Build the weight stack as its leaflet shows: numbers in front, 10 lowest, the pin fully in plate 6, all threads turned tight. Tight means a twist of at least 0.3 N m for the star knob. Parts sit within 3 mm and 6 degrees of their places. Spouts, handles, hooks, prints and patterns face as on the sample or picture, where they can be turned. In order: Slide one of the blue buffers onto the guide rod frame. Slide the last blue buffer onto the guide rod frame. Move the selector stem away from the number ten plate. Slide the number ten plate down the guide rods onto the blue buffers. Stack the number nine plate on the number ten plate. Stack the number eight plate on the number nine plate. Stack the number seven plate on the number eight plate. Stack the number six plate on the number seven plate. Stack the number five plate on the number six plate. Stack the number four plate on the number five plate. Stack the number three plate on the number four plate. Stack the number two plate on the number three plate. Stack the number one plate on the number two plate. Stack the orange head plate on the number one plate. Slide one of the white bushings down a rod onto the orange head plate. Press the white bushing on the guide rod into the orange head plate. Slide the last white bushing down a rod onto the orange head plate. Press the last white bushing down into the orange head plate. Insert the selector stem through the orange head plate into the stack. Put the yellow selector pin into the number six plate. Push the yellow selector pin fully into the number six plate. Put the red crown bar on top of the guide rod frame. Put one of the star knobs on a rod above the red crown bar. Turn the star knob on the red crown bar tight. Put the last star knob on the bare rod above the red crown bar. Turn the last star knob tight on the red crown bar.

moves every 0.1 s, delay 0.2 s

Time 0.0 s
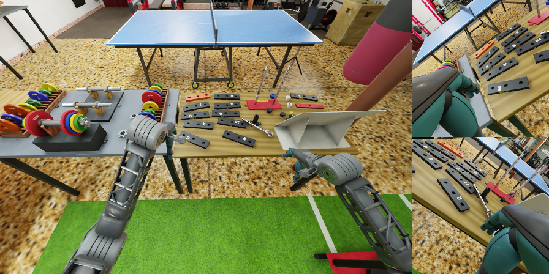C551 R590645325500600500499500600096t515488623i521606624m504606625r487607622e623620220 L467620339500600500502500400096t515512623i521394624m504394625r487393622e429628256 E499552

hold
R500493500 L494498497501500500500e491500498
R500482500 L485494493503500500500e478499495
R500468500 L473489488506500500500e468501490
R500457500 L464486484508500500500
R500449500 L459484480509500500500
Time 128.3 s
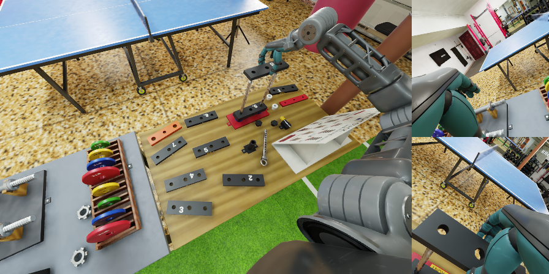C560 R566602397500600500457500590049t515515624i523579625m506579625r490543555e630574305 L380596235473592528565539434096t515512623i521394624m504394625r487393622e417585117 E455560

R500498501
R500501501
R500502501e499503501
R500502501499500499500e499503501
R500502501
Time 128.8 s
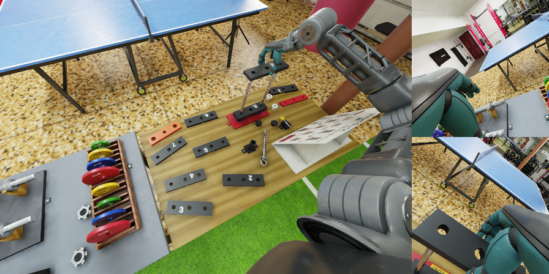C560 R566603397500600500457500590049t515515624i523579625m506579625r490543555e630574305 L380596235473592528565539434096t515512623i521394624m504394625r487393622e417585117 E455560

R500502501
R500502501
R500502501
R500502501500499499500
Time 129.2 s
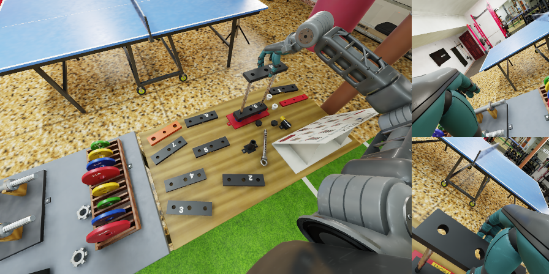C560 R566606397501600499457502590049t515515624i523579625m506579625r490543555e630575305 L380596235473592528565539434096t515512623i521394624m504394625r487393622e417584117 E455560

R500502501
R500501501
R500502501
R500502501
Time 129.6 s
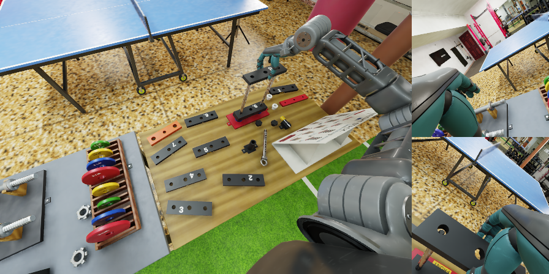C560 R566608397502600499456502590049t515515624i523579625m506579625r490543555e630575305 L380596235473592528565539434096t515512623i521394624m504394625r487393622e417584117 E455560

R500502502
R500502502
R500502502
R500502501
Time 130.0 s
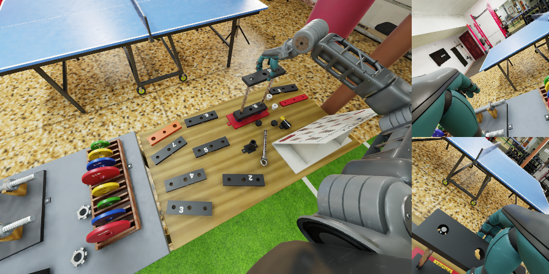C560 R566610397502600499456502590049t515515624i523579625m506579625r490543555e631575305 L380596235473592528565539434096t515512623i521394624m504394625r487393622e417584117 E455560

R501500501
R501498501
hold
hold
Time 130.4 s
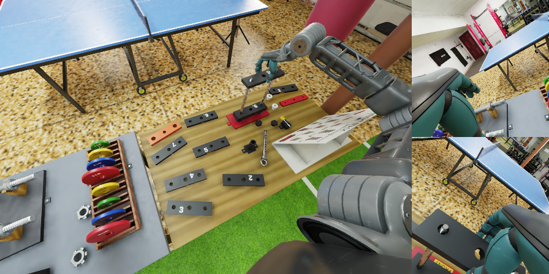C560 R566613397502600499457502590049t515515624i523579625m506579625r490543555e631575305 L380596235473592528565539434096t515512623i521394624m504394625r487393622e417584117 E455560

R499508501
R499522501
R500539500e501503498
R500547501e501503498
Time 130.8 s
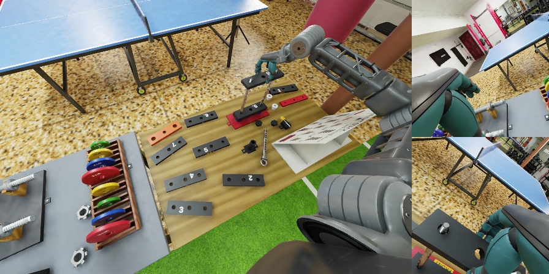C560 R566614397502600499456502590049t515515624i523579625m506579625r490543555e631575304 L380596235473592528565539434096t515512623i521394624m504394625r487393622e417584117 E455560

R500554501e498500503
R500556501e496498506
R500556501
R500553501
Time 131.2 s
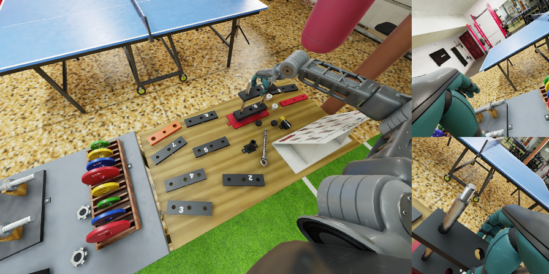C560 R566634397502600499456502590050t515515624i523579625m506579625r490543555e631575304 L380596235473592528565539434096t515512623i521394624m504394625r487393622e417584117 E455560

R500548501e487489518
R500540501t503543485e486489518
R500527501e488493515
R500516501500501501500
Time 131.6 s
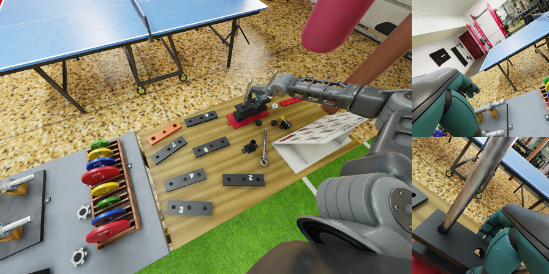C560 R566659397502600499456502590049t515515624i523579625m506579625r490543555e627573310 L380596235473592528565539434096t515512623i521394624m504394625r487393622e417584117 E455560

R500508502
R500506502
hold
R501500500
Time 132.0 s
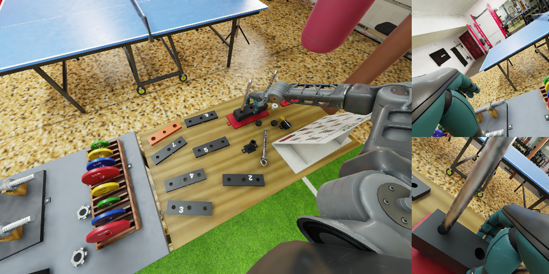C560 R566667397501600498457502590049t514515624i523579625m506579625r490543555e623571314 L380596235473592528565539434096t515512623i521394624m504394625r487393622e417584117 E455560

hold
hold
R500497501500500500500
hold
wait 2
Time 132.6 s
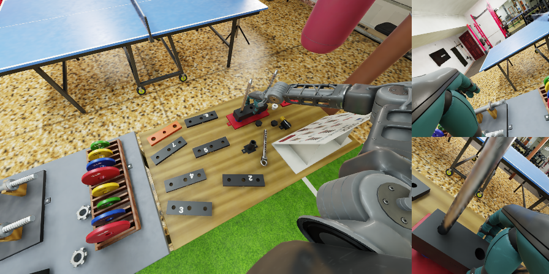C560 R566667397501600499457501590050t514514624i523579625m506579625r490543555e623571315 L380596235473592528565539434096t515512623i521394624m504394625r487393622e417584117 E455560

R500497501
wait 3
Rt503543486i499479495m500479493
R500500501t501521497i500490499m500490498
Rt500499500i499500500m499500500
Rt500498500i499503500m500502500
Rt500497499i500505500m500505500
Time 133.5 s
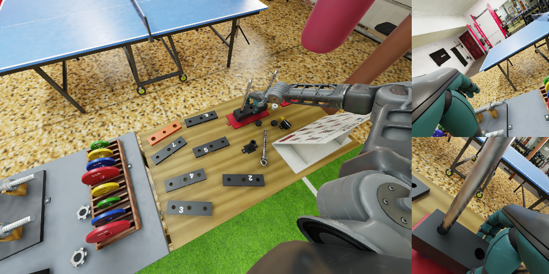C560 R566667397501600499457501590051t514513625i524579625m506579625r490543555e622571315 L380596235473592528565539434096t515512623i521394624m504394625r487393622e417584117 E455560

Rt500492499i500509500m500509500r500499503
Rt501494500i500505500m500506500r500499505
Rt501498500i500501500m500501500r500499505
Rt500499500i500501500m501501500r500499505
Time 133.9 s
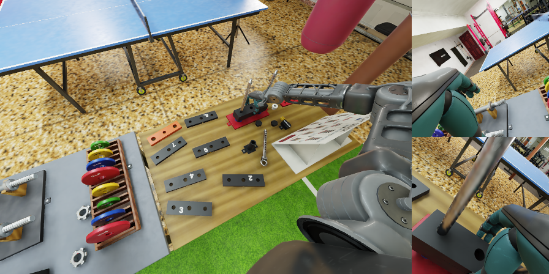C560 R566667397501600499457501590060t514509624i523584626m506584625r490543556e622571315 L380596235473592528565539434096t515512623i521394624m504394625r487393622e417584117 E455560

R500493499t500498500i501504500m501504500r500499505
R500483499t500501500i500501500m500501500r500499505
R500468500t500496500i500506500m500506500r500499503
R500454501
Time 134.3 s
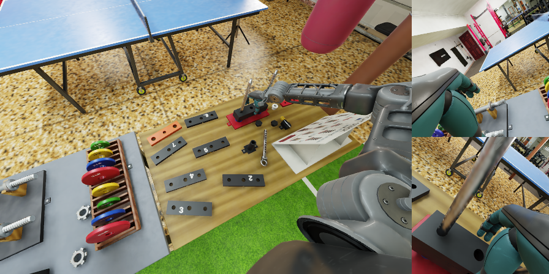C560 R566665397501600499457501590070t515504624i524589626m507589625r490541564e623571314 L380596235473592528565539434096t515512623i521394624m504394625r487393622e417584117 E455560

R500444501500499500500i500504500
R500442500500498500500
R500442500e509503488
R500441500500498500500e506504492
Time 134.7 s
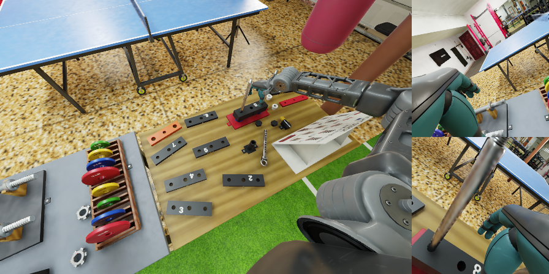C560 R566647397501600499456501590077t515501624i523593626m506593625r490540566e628570308 L380596235473592528565539434096t515512623i521394624m504394625r487393622e417584117 E455560

R499441500500498500500e504504494
R499442500499498500500
R495442498499498500500
R488445494500497500500
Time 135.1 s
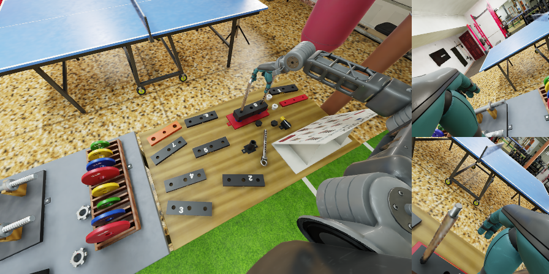C560 R566626397501600499454501589077t515501624i523593626m506593625r490540566e631571304 L380596235473592528565539434096t515512623i521394624m504394625r487393622e417584117 E455560

R475453487500497500500
R462466481500498500500
R453480477500498500500
R450493475500498500500
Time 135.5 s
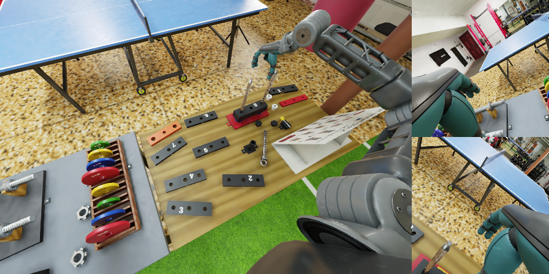C560 R561604395501600499451501587078t515501624i523593626m506593625r490540566e630570306 L380596235473592528565539434096t515512623i521394624m504394625r487393622e417584117 E455560

R449503474500498500500
R448510473500498500500
R449516474500497501500
R452522475
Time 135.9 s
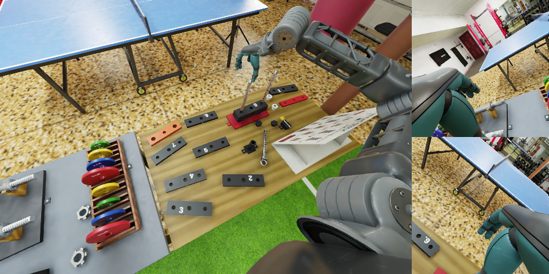C560 R539600384501600500449501586078t515501624i523593626m506593625r490540566e626567311 L380596235473592528565539434096t515512623i521394624m504394625r487393622e417584117 E455560

R455528477500498500500
R456532478500498500500
R457534479500498500500
R458535478500498501500
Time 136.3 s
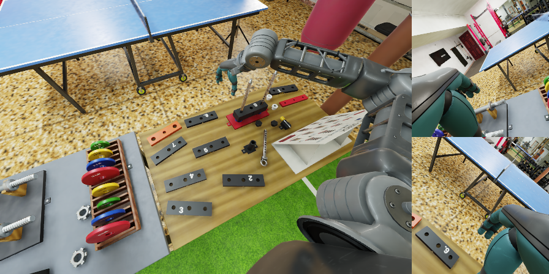C560 R521607375501600500446501584078t515501624i523593626m506593625r490540566e618566319 L380596235473592528565539434096t515512623i521394624m504394625r487393622e417584117 E455560

R459536479500498501500e470499519 Le500501500
R459536479500498500500
R459534480500498500500
R458536479500498500500
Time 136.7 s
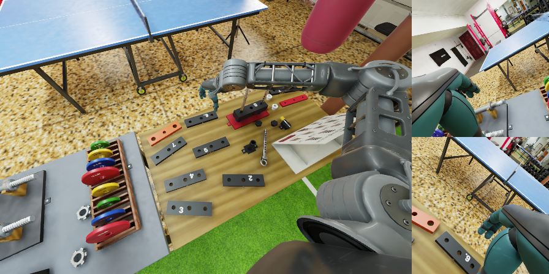C560 R502624365500600500444501583078t515501624i523593626m506593625r490540566e607566327 L380596235473592528565539434096t515512623i521394624m504394625r487393622e417584117 E455560

R458536479500498501500
R459536479500498501500e455507514
R459535479500498500500e455510511
R459535479500498500500e453514508
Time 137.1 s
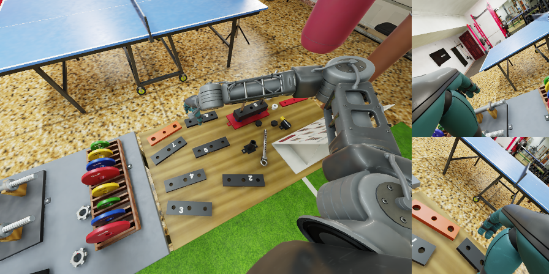C560 R485638357500600499441501581078t515501624i523593626m506593625r490540566e591568334 L380596235473592528565539434096t515512623i521394624m504394625r487393622e417584117 E455560

R459536478500498500500e452516505
R459536478501498501500e453516502
R459535479501498501500
R461534480500498500500
